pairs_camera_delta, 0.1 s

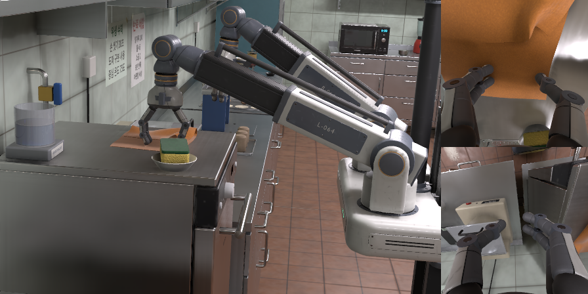R -2 -160 2114, -16 95 27, -20 23 -95, 28, tips 0 -23 146, 12 22 147, -12 22 147. L -150 -19 1810, -5 97 25, 98 10 -15, 70, tips 0 44 146, 12 -43 147, -12 -43 147. Camera 1632, 4 -97 -25

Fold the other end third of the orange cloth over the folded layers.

R: position x=-1 y=+0 z=+0 grip=+1 thumb thumb_x=+0 thumb_y=-1 thumb_z=+0 index index_x=+0 index_y=+0 index_z=+0 middle middle_x=+0 middle_y=+0 middle_z=+0 | L: position x=-23 y=+9 z=-24 rotation rx=+0.1 ry=-0.3 rz=-0.6 grip=-1 thumb thumb_x=+0 thumb_y=-1 thumb_z=+0 index index_x=+0 index_y=+0 index_z=+0 middle middle_x=+0 middle_y=+0 middle_z=+0
